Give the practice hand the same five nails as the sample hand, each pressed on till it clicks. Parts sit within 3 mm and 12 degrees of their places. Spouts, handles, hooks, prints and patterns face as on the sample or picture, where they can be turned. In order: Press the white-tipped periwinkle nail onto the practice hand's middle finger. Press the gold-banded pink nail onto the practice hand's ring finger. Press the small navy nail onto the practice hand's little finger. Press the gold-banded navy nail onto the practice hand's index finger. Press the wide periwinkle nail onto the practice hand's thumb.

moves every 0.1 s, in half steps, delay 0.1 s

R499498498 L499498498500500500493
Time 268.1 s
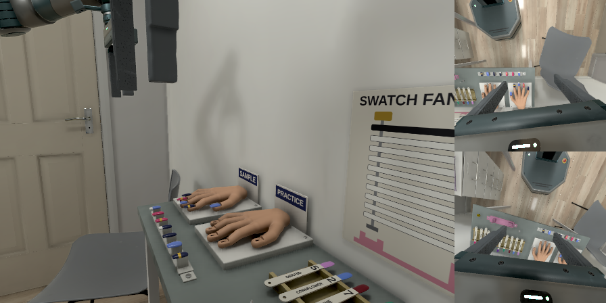C509 R476495326500600500444500583128e502422245 L430493424500600500444500583128e347438439

L504506495
L511518492500502500484
L522538487
L533556481500504500480
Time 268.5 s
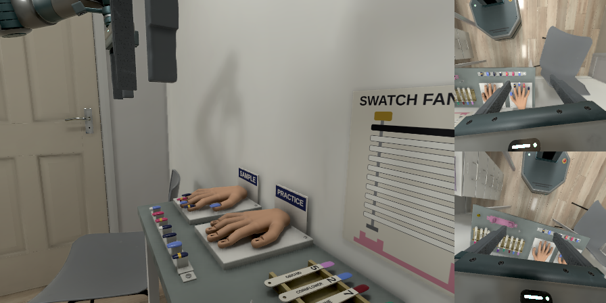C509 R476495326500600500444500583128e502422245 L431496424500600499444500583106e347439439

L543574477500506500500
L549590475502506499478
L552604473502508499500e557540497
L552614473502508499479
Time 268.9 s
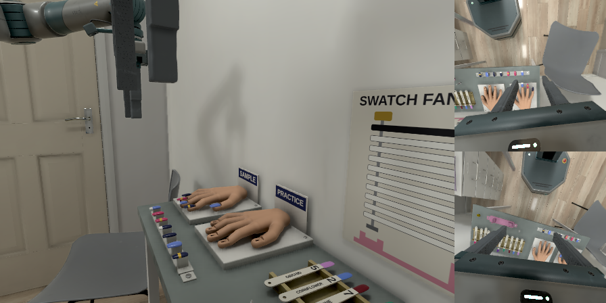C509 R476495326500600500444500583128e502422245 L438507421499600500447500585064e355444439

L548618474500508500500
L543624477499508498480
L537622479500508497500
L530620484500508497500e545558490
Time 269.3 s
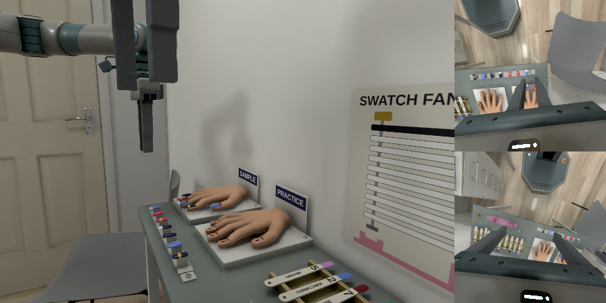C509 R476495326500600500444500583128e502422245 L447531417499600499451500587024e365453438

R498498497 L521612488502508499500
L514600492
L507582493502504499500
L504562495500504497500
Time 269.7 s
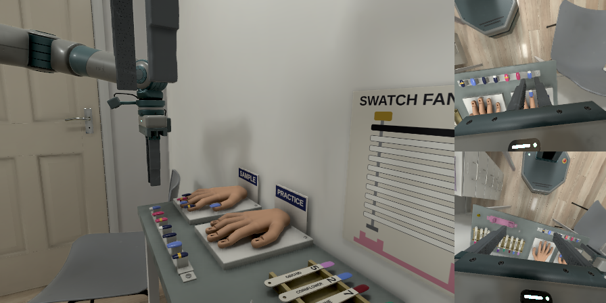C509 R476495326500600500444500583128e502422245 L451551415499600500455500589024e371463436

L500538497
L499518498
L499504498
hold
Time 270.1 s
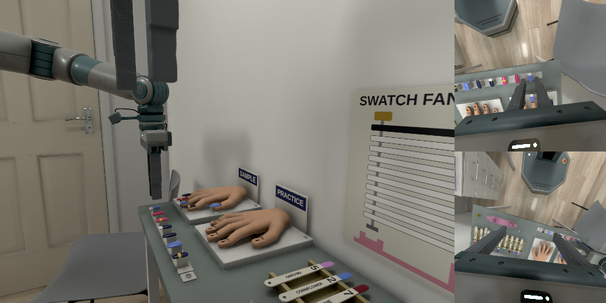C509 R476495326500600500444500583128e502422245 L452558414500600500456500590024e372467436

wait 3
L499496498
L498494497
hold
hold
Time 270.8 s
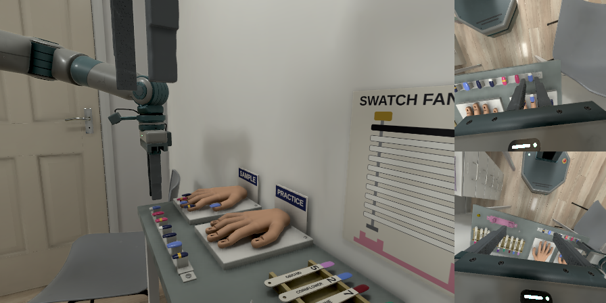C509 R476495326500600500444500583128e502422245 L452558414500600500456500590024e372467436

hold
L500510500
L501522502
L500530500
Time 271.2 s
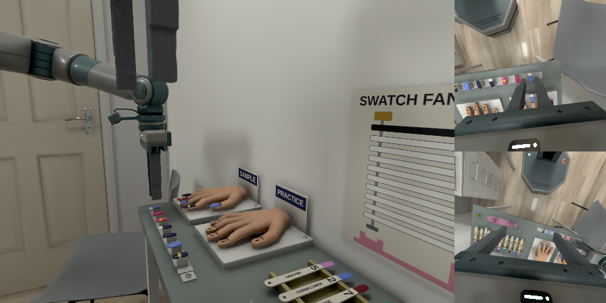C509 R476495326500600500444500583128e502422245 L452559414500600500456500590024e372468436

L500530500
L499526498
L499520498500500500500
L499512498
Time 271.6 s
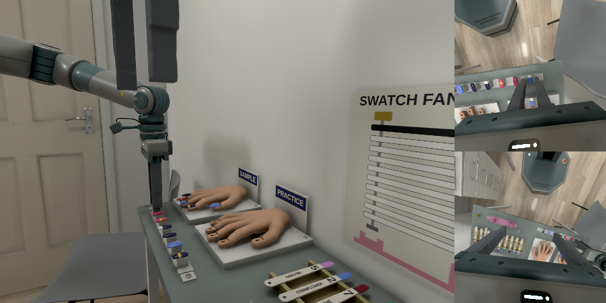C509 R476495326500600500444500583128e502422245 L452564415500600500456500590024e373471436

hold
hold
hold
L499498498500500500476
hold
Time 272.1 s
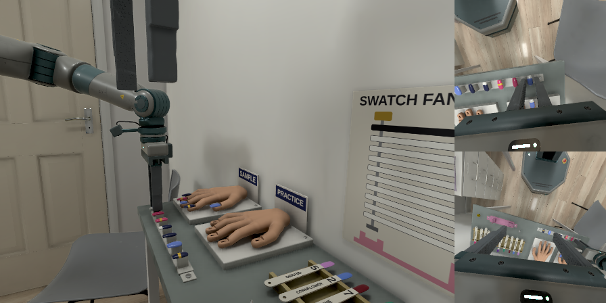C509 R476495326500600500444500583128e502422245 L452566415500600500456500590024e373472435

hold
hold
L499496498
L499488498
L500480497
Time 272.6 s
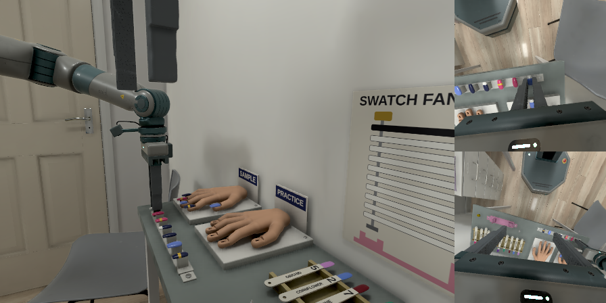C509 R476495326500600500444500583128e502422245 L452566415500600500456500590012e373472435

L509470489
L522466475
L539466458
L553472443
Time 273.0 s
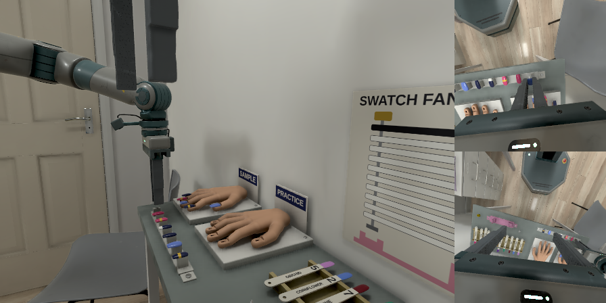C509 R476495326500600500444500583128e502422245 L454561412500600500456500590012e374470435

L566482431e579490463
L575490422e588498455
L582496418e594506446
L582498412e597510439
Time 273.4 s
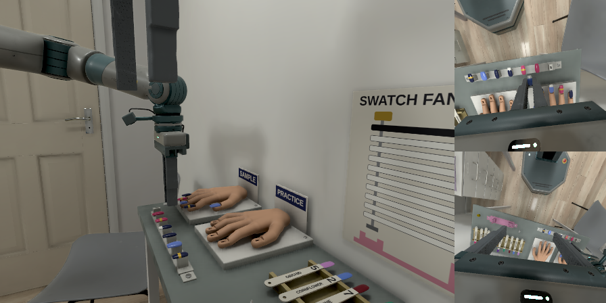C509 R476495326500600500444500583128e502422245 L465558402500600500456500590012e387468430

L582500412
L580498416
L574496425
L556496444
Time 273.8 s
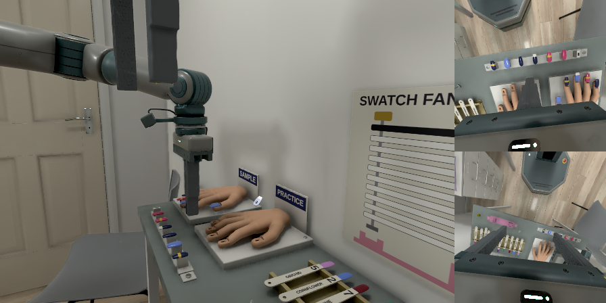C509 R476495325500600500444500583128e502422245 L479558387499600500456500590000e403469419

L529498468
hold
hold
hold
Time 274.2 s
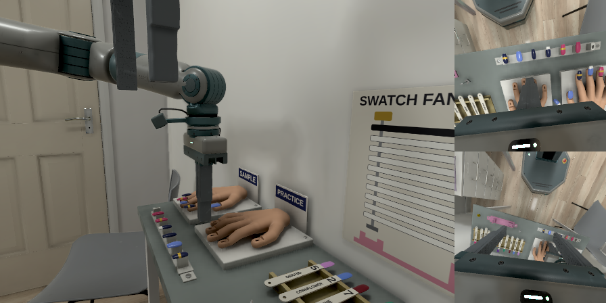C509 R476495325500600500444500583128e502422245 L487558380500600500456500590000e411470412

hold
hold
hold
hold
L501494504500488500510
